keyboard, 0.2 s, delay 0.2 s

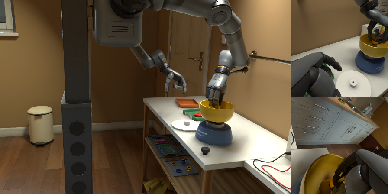R 332 319 1132, 1 100 1, -64 1 -77, 24, tips 17 26 123, 25 68 124, 6 66 124, -13 40 66. L 170 319 1356, -4 84 -54, -100 -7 -5, 51, tips 17 0 124, 28 -92 125, 6 -44 75, -13 -41 66. Base. Camera 1248, 1 25 97, 100 -3 0

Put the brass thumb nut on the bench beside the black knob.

R> r1 q20 x16 middle 0 -1 0 ring 0 0 -1
